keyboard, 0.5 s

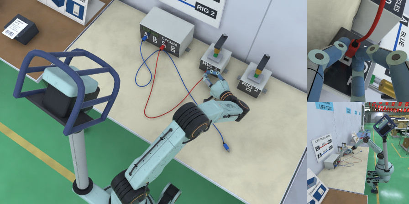R 237 1304 808, -44 21 87, -3 -97 23, 7, tips 0 -20 153, 3 3 141, -8 5 146. Base. Camera 1355, -1 89 45, 100 2 0

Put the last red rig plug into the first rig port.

> d3 w5 x7
